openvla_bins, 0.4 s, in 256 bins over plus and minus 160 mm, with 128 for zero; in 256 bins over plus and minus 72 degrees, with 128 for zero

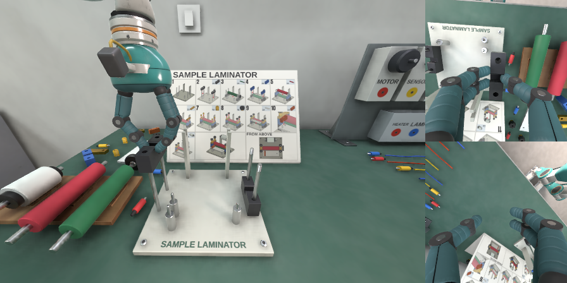R 380 -49 180, -1 89 45, -70 31 -64, 45, tips 0 -32 146, 12 30 146, -12 30 146. L -109 2 260, 1 95 32, -100 1 0, 14, tips 0 16 145, 12 -16 146, -12 -16 146. Base. Head 0 26. Camera 267, 0 -90 -44

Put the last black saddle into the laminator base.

128 128 128 128 128 128 92 128 128 128 128 128 128 128 128 128 128 134 131 128 128 128 0 128 128 128 128 128 128 128 128 128 128 128 128 128 128
